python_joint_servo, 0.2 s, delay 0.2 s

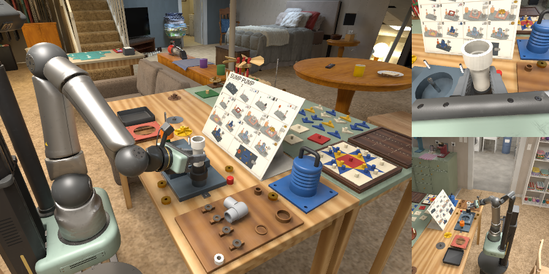R joints 99 -13 40 140 89 72 54, 397 -166 128, 91 25 -34, 27 -96 0, 31. Torso joints 295. Base. Camera 105 -767 542, 42 78 -47, 88 -48 -1
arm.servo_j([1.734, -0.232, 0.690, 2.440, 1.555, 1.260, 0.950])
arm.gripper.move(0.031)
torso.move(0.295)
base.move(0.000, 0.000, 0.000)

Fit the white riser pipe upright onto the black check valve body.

arm.servo_j([1.727, -0.239, 0.691, 2.447, 1.556, 1.243, 0.952])
arm.gripper.move(0.000)
torso.move(0.293)
